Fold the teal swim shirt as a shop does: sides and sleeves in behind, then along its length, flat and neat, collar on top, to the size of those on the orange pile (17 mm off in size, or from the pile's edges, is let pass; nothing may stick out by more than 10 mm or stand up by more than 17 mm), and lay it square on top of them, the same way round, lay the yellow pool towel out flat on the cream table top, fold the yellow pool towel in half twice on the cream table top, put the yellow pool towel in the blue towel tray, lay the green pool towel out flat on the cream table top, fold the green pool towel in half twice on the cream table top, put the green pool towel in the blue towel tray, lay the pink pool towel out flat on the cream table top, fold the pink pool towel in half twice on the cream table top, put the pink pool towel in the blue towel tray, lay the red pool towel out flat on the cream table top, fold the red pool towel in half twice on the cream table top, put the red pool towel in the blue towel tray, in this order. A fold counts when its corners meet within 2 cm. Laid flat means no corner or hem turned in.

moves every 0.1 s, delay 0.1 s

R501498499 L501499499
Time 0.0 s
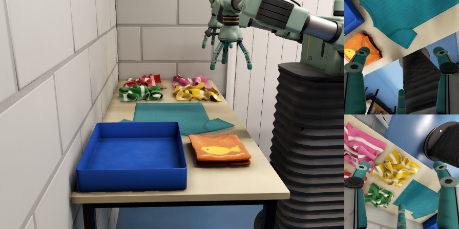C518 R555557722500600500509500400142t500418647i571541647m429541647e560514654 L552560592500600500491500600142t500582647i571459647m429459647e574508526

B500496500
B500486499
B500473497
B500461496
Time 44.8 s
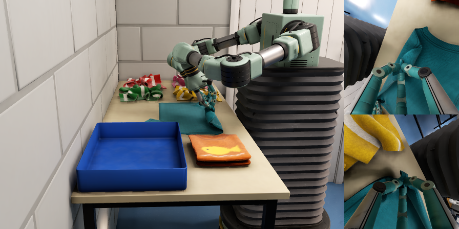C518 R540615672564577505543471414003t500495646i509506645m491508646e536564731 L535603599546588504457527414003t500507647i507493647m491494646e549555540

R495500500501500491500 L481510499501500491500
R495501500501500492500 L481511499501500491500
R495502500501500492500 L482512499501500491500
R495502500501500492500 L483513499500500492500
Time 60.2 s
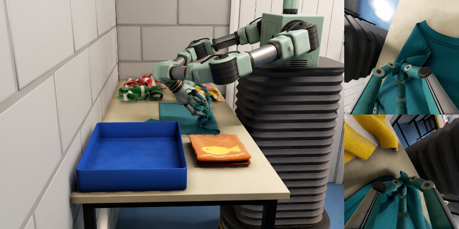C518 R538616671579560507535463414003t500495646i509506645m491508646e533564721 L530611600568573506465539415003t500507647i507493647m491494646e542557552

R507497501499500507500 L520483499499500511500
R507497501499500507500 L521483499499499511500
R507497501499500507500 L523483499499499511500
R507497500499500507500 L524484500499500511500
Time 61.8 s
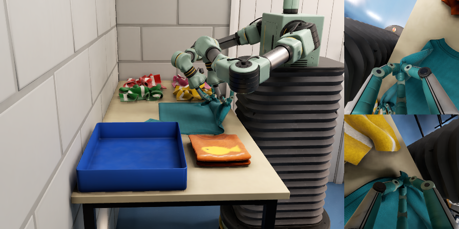C518 R544615671562578505544471415003t500495646i509506645m491508646e537566732 L552598599537593504454522414003t500507647i507493647m491494646e556558533

hold
hold
hold
hold
hold
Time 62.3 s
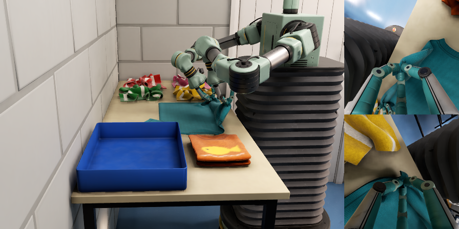C518 R544615671562578505544471415003t500495646i509506645m491508646e537566732 L553598599538593504454522414003t500507647i507493647m491494646e556558533

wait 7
L499500501
L496502501500500499500
R500499501501500499500 L494503501500500497500
L492505500500500496500
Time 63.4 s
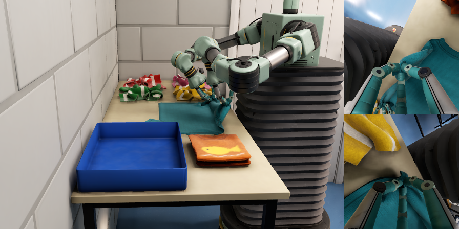C518 R544615671562578505544471415003t500495646i509506645m491508646e537566732 L552599599538592504454522414003t500507647i507493647m491493646e555558533

R499499500501500498500 L491506500500500496500
R499499500500500498500 L489507500500500496500
R499499500500500497500 L488507500501500495500
R499499500500500497500 L487508500501500495500
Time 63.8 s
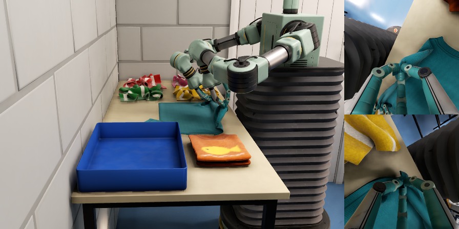C518 R543615671563577506543471415003t500495646i509506645m491508646e537566731 L549601599543590504456524414003t500507647i507493647m491493646e555558535

R499500500500500497500 L486509500501500494500
R498500500500500497500 L485510500500500495500
R498500500500500496500 L485510500500500494500
R497500500501500496500 L485510501500500494500
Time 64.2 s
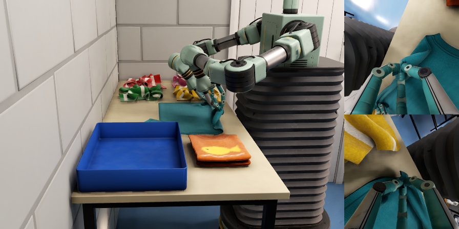C518 R543615671566575506542469415003t500495646i509506645m491508646e536566730 L544604599548587504457528414003t500507647i507493647m491493646e553559537

R498500499501500495500 L484510501501500494500
R497500499500500495500 L484511500501500494500
R497500499500500495500 L484511500501500493500
R497500500500500495500 L484512499500500493500
